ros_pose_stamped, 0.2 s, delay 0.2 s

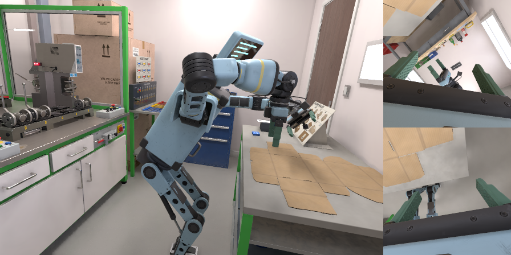R 398 -367 244, 0 0 -100, 0 -100 0, 110. L 561 -103 240, -5 -96 -26, 62 -24 75, 110. Base. Camera 252 -1210 485, -18 95 -26, 98 21 6
right_pose: {position: {x: 0.3981, y: -0.3669, z: 0.2443}, orientation: {x: -1.000, y: 0.000, z: 0.000, w: 0.000}}
right_gripper: {position: 0.1100}
left_pose: {position: {x: 0.5605, y: -0.1029, z: 0.2396}, orientation: {x: 0.755, y: 0.248, z: -0.219, w: 0.566}}
left_gripper: {position: 0.1100}
base: {forward: 0.0000, left: 0.0000, turn_left: 0.000}

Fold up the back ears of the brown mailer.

right_pose: {position: {x: 0.3983, y: -0.3669, z: 0.2442}, orientation: {x: -1.000, y: 0.000, z: 0.000, w: 0.000}}
left_pose: {position: {x: 0.6621, y: -0.0600, z: 0.2471}, orientation: {x: 0.571, y: 0.441, z: -0.197, w: 0.664}}
